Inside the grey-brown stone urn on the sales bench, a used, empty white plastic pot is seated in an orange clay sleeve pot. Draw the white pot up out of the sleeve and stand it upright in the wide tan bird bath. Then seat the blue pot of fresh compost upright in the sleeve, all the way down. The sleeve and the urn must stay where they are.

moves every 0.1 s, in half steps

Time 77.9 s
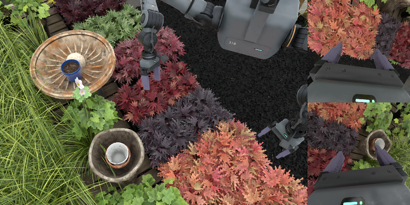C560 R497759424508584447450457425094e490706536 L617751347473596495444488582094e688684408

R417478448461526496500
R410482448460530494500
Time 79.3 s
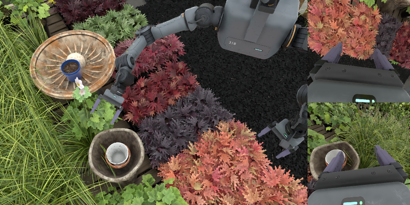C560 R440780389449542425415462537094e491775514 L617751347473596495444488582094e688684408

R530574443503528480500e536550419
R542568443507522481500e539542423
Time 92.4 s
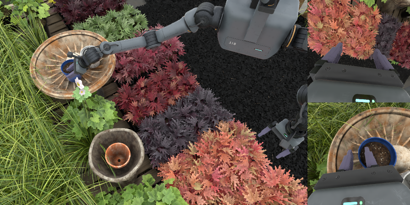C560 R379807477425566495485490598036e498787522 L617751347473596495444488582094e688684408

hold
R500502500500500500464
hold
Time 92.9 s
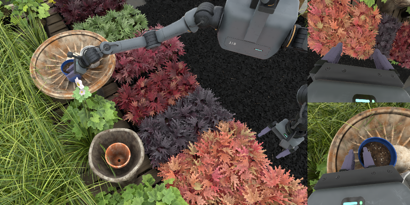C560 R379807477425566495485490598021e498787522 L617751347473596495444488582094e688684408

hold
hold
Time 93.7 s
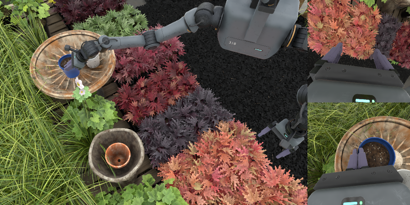C560 R380794476425566495485491599006e496784519 L617751347473596495444488582094e688684408

R564434487502492501500
R589468479502488501500
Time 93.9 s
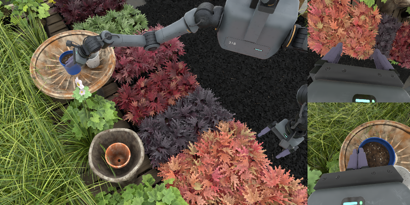C560 R387784475425566493482490598006e498787518 L617751347473596495444488582094e688684408

R597492474502488501500
R600502471502488501500
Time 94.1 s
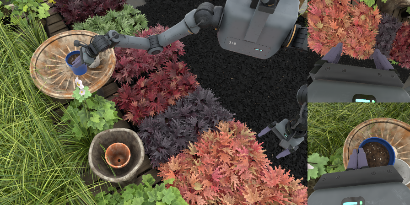C560 R398783472425566490478490597006e503793516 L617751347473596495444488582094e688684408

R602504467503486503500
R599506462503486503500
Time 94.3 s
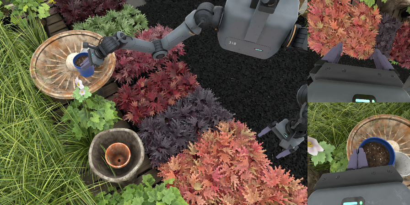C560 R409783469425565487473489596006e510800514 L617751347473596495444488582094e688684408

R598506455502486501500
R595504450502486501500
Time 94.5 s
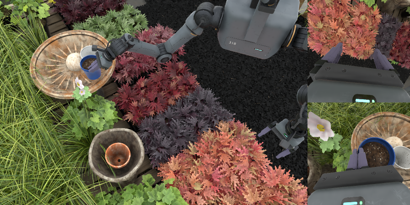C560 R419784464426565483469488594006e516804510 L617751347473596495444488582094e688684408

R593504445504484501500e555534478
R590506439504484501500e548528486
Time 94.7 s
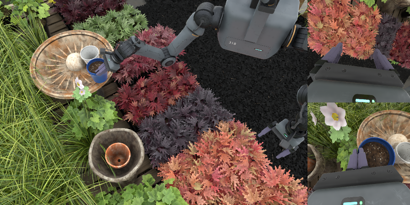C560 R430784458426565480464487592006e522808507 L617751347473596495444488582094e688684408

R587506432502484501500
R580504427502484501500
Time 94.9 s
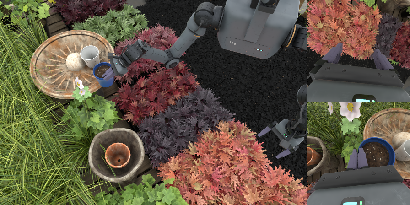C560 R439785451428565476458487590006e526810505 L617751347473596495444488582094e688684408

R576504421503482503500
R570506415503482503500
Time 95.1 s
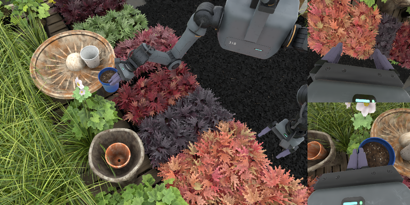C560 R448785443429564472453485587006e528811505 L617751347473596495444488582094e688684408

R562506412502482501500
R556504405502484501500
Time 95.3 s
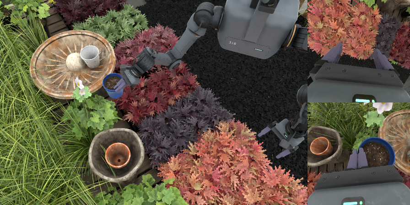C560 R455786433430564468447485584006e528811503 L617751347473596495444488582094e688684408

R551504402503484503500
R541504400503484503500
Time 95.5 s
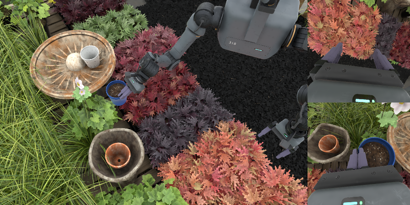C560 R459786425432564466444484581006e524809502 L617751347473596495444488582094e688684408

R533504397502482501500
R528502395502484501500
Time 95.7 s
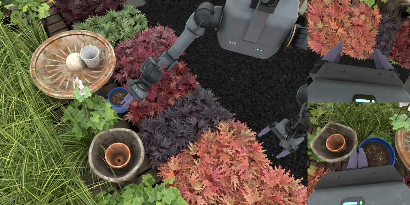C560 R464787411434564461438483576006e521806498 L617751347473596495444488582094e688684408

R521502395501484503500
R514502392501484503500
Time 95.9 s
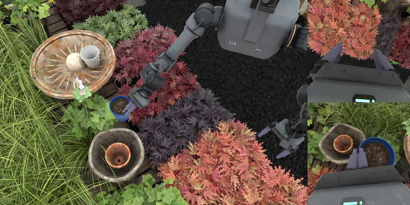C560 R467787400436564458434482573006e517802493 L617751347473596495444488582094e688684408

R510502393502486501500
R506502391502486501500
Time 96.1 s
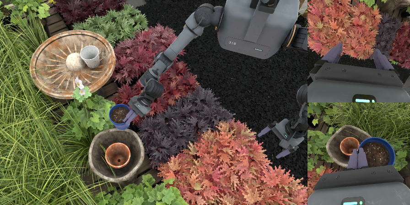C560 R468788388438564455430481569006e514796488 L617751347473596495444488582094e688684408

R501502392501486503500
R496502394501486503500e483444443
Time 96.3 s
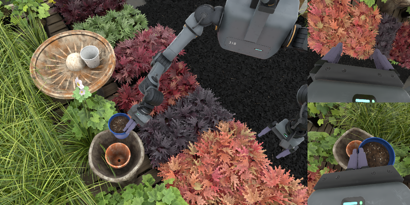C560 R468788376440564452427481565006e511790481 L617751347473596495444488582094e688684408

R491506397501488503500e493444438
R490522405501490503500e498450446
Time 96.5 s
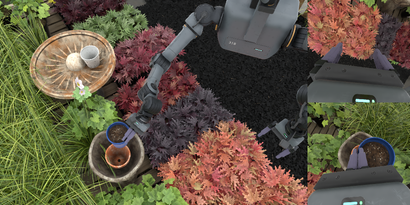C560 R467789364442564450424480561006e510784475 L617751347473596495444488582094e688684408

R490538424501490503500
R492546457
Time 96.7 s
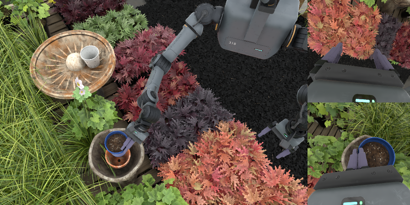C560 R466793355444564448422479558006e510780470 L617751347473596495444488582094e688684408

R495542485
R496526499
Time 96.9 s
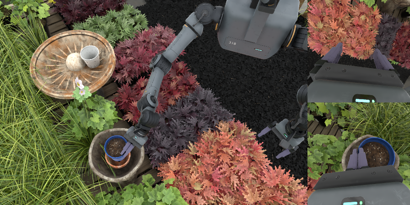C560 R466798354444564447421479558006e510779469 L617751347473596495444488582094e688684408

hold
hold
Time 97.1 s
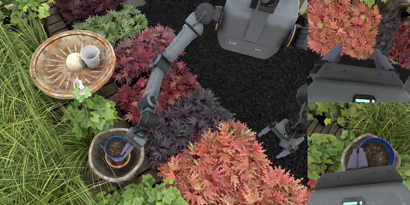C560 R465799354444564447421479558006e510779470 L617751347473596495444488582094e688684408

hold
R500524500505500504500
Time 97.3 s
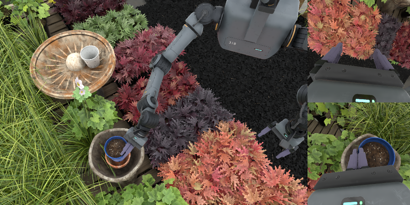C560 R465799354444564447421479558006e510779470 L617751347473596495444488582094e688684408

R497552501508500507500
R495570502
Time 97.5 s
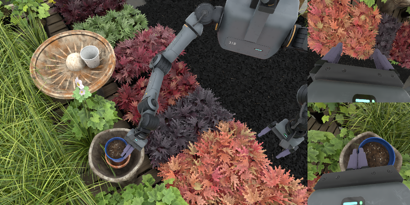C560 R465805354443564449422475557006e510779470 L617751347473596495444488582094e688684408

R494576504
R494568504
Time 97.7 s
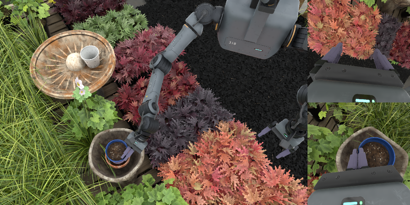C560 R465814354442564449422475557006e510781471 L617751347473596495444488582094e688684408

R497552503
R497536501
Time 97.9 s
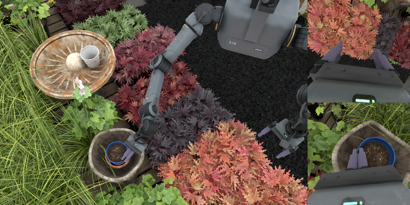C560 R464820354442564449422475557006e511782471 L617751347473596495444488582094e688684408

R497526501
R497514501502500501500
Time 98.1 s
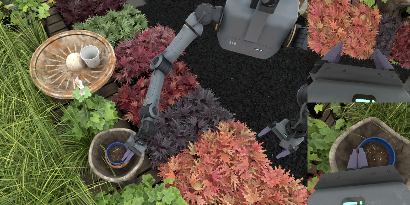C560 R464823354443564449422475557006e511782471 L617751347473596495444488582094e688684408

hold
hold
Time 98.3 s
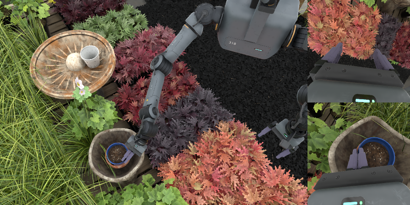C560 R464824354443564449422475557006e511782471 L617751347473596495444488582094e688684408

hold
R500500500500500500540
R500500500500500500540
R500500500501500503540
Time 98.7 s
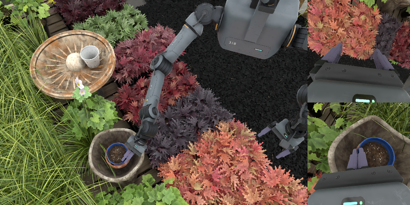C560 R464824355443565449422475557006e511782471 L617751347473596495444488582094e688684408

R500498500501500503540
R500498500500500500540
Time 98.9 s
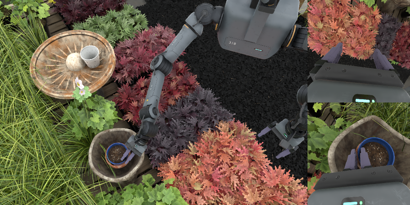C560 R464824354442564450422474557023e511782471 L617751347473596495444488582094e688684408

R500500500500500500533
hold
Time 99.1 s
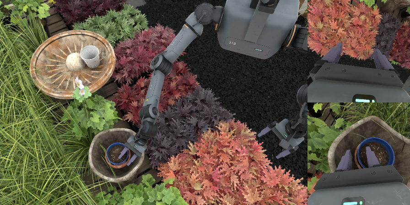C560 R464824355442564450422474557046e511782471 L617751347473596495444488582094e688684408

hold
hold
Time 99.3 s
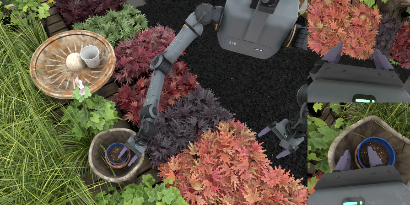C560 R464824354442564450422474557056e511782471 L617751347473596495444488582094e688684408

hold
R500486500e502504501
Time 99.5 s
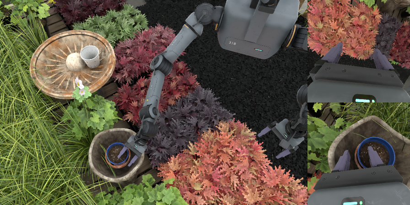C560 R464824354442564450422474557056e511782471 L617751347473596495444488582094e688684408

R500464500
R505444508
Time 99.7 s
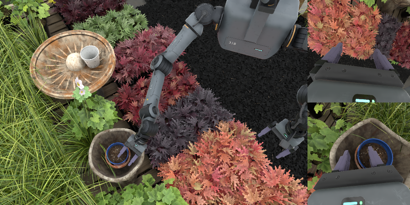C560 R464821354442564450422474557056e511782471 L617751347473596495444488582094e688684408

R513426524
R527430544
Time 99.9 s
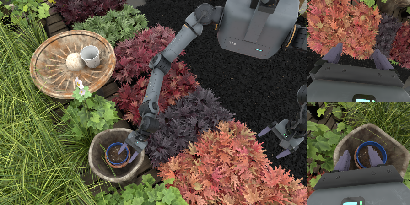C560 R465814356442564449422474557056e509782474 L617751347473596495444488582094e688684408

R540446564
R547462575
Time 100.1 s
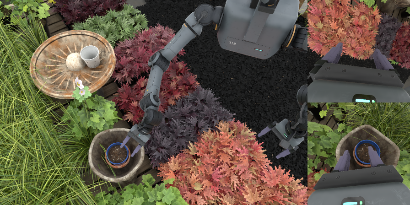C560 R470806363442564449422474557056e508785479 L617751347473596495444488582094e688684408

R546468577e515550552
R538472565
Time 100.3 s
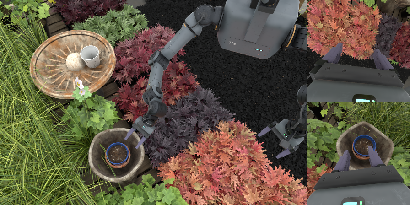C560 R475802372442564449422474557056e509791485 L617751347473596495444488582094e688684408

R530480547
R516488527
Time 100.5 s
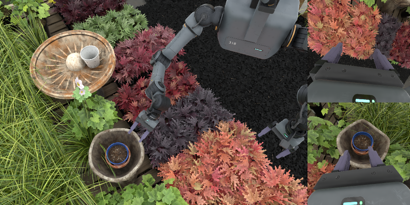C560 R478799377442564449422474557056e511794488 L617751347473596495444488582094e688684408

R504496512
R501500503
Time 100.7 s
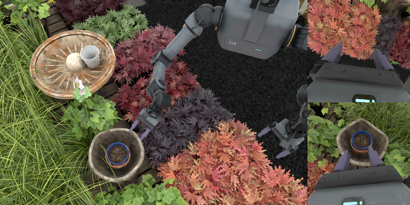C560 R479799379442564449422474557056e512795489 L617751347473596495444488582094e688684408

hold
hold
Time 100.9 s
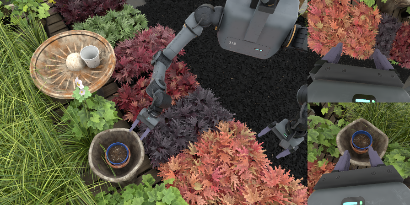C560 R479799379442564450422474557056e512796489 L617751347473596495444488582094e688684408

hold
hold
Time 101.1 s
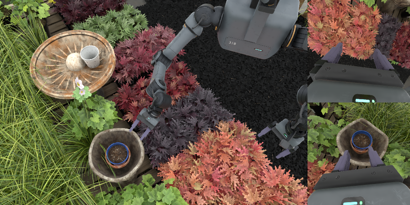C560 R479799379442564450422474557056e512796489 L617751347473596495444488582094e688684408

hold
hold
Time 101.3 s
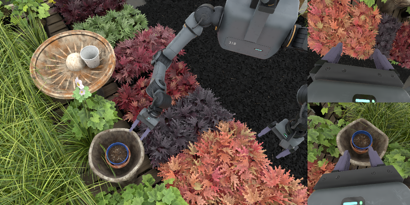C560 R479799379442564450422474557056e512796489 L617751347473596495444488582094e688684408

hold
hold
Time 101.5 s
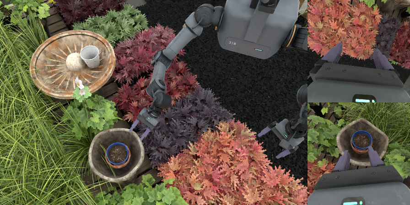C560 R479799379442564450422474557056e512796489 L617751347473596495444488582094e688684408

done
